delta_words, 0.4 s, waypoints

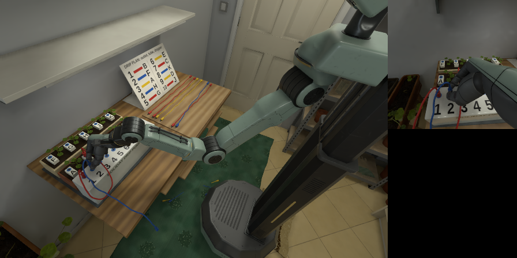R -341 642 407, -38 83 -41, -67 6 74, 0, tips 17 41 148, 22 68 151, 8 54 75, -13 52 68. Base. Camera 1613, 6 72 69, 100 -9 0

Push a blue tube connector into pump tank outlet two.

R left 2 down 4 near 1 close 1t504516495i503484494m500500501r500500500 B500500500
